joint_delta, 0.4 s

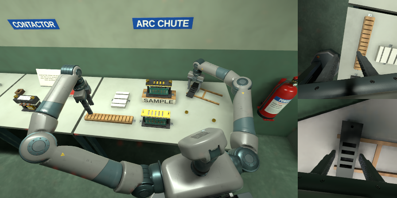R joints 107 31 -111 63 -72 86 -110, 755 -302 25, 0 0 -100, -66 -75 0, 76. L joints -17 128 34 89 126 -101 -70, 498 482 278, 0 0 -100, 100 0 0, 60. Torso joints 565. Base. Camera -109 203 923, 68 -8 -73, -18 -98 -6

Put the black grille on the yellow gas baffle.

R503498501496502506503474 B500500500
